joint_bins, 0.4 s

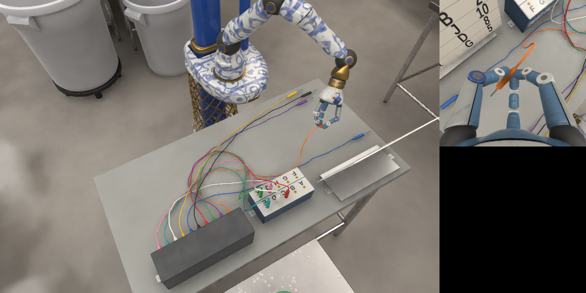R joints -23 32 9 92 -49 62 -145, 582 118 1028, 35 -49 -80, -90 -40 -15, 5, tips 0 -14 146, 6 7 143, -6 6 143. Torso joints 553. Base. Camera 1080 -560 2007, -51 24 -83, 47 88 -4

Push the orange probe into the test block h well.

122 122 95 162 42 122 146 12 128 129 127 129 128 128 127 128 128 128 128 128 128
